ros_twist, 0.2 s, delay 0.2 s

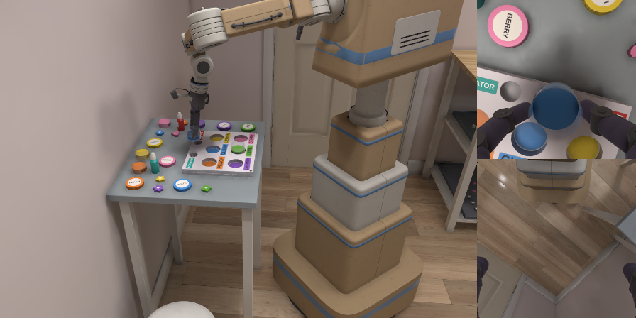R 282 28 1096, 0 0 -100, 0 100 0, 126, tips 0 -74 146, 0 74 147. L 266 549 858, 7 17 -98, 93 -37 0, 42, tips 0 29 146, 0 -30 146. Base. Camera -893 1078 1559, 72 -44 -54, -53 -85 -2

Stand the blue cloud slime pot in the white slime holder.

right_twist: {linear: {x: 0.000, y: 0.000, z: 0.000}, angular: {x: 0.00, y: 0.00, z: 0.00}}
right_gripper: {position: 0.126}
right_thumb: {thumb_x: 0.000, thumb_y: 0.000, thumb_z: 0.000}
right_index: {index_x: 0.000, index_y: 0.000, index_z: 0.000}
left_twist: {linear: {x: -0.074, y: -0.056, z: -0.058}, angular: {x: 0.00, y: 0.00, z: 0.00}}
left_gripper: {position: 0.027}
left_thumb: {thumb_x: 0.000, thumb_y: 0.000, thumb_z: 0.000}
left_index: {index_x: 0.000, index_y: 0.000, index_z: 0.000}
cmd_vel: {linear: {x: 0.000, y: 0.000}, angular: {z: 0.00}}
